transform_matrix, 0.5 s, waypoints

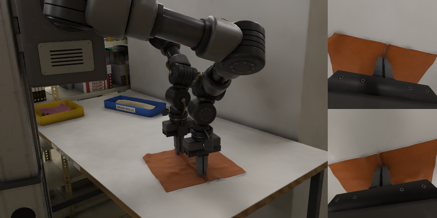R 417 -86 13, 0 1 -100, -100 -4 0, 4. L 410 96 13, 0 0 -100, 100 3 0, 3. Base. Camera 22 -938 514, 29 91 -29, 95 -32 -4
right matrix: 0.044 -0.999 0.003 0.417 -0.999 -0.044 0.008 -0.086 -0.008 -0.003 -1.000 0.013; gripper: 0.004
left matrix: -0.034 0.999 0.003 0.410 0.999 0.034 0.001 0.096 0.001 0.003 -1.000 0.013; gripper: 0.003
base: 0.000 0.000 0.000

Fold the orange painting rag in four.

right matrix: 0.049 -0.999 0.003 0.416 -0.999 -0.049 0.006 -0.087 -0.006 -0.004 -1.000 0.034; gripper: 0.000
left matrix: -0.045 0.999 -0.004 0.409 0.999 0.045 0.004 0.097 0.004 -0.004 -1.000 0.034; gripper: 0.000
base: 0.000 0.000 -0.001
